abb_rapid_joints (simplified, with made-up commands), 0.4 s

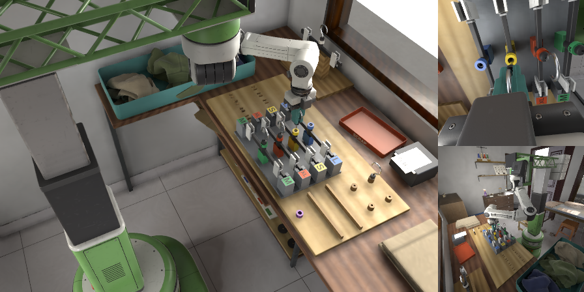R joints -73 65 101 119 -65 -91 42, 662 33 176, 0 -5 -100, -100 -1 0, 8. Torso joints 558. Base. Camera -27 -802 1223, 28 60 -75, 90 -44 -2
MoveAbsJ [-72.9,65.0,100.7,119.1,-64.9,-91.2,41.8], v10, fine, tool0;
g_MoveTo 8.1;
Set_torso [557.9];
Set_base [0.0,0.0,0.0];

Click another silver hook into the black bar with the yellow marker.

MoveAbsJ [-73.1,64.5,101.2,118.3,-64.5,-90.6,42.5], v10, fine, tool0;
g_MoveTo 0.1;
Set_base [0.1,-0.1,0.0];
